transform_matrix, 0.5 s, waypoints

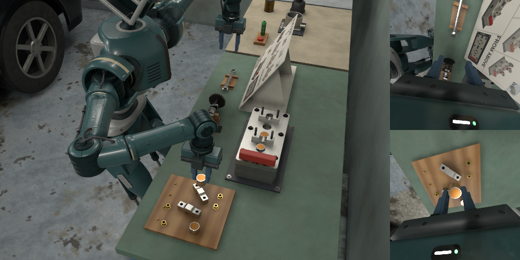R 393 -343 973, 0 0 -100, 100 0 0, 30. L 316 256 1080, 0 0 -100, 100 0 0, 52. Base. Camera 616 -1061 1823, -24 71 -66, 95 32 0
right matrix: -0.002 1.000 -0.005 0.393 1.000 0.002 -0.001 -0.343 -0.001 -0.005 -1.000 0.973; gripper: 0.030
left matrix: -0.004 1.000 -0.001 0.316 1.000 0.004 0.002 0.256 0.002 -0.001 -1.000 1.080; gripper: 0.052
base: 0.000 0.000 0.000

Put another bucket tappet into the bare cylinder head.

right matrix: -0.001 1.000 -0.002 0.470 1.000 0.001 0.003 -0.159 0.003 -0.002 -1.000 1.029; gripper: 0.018
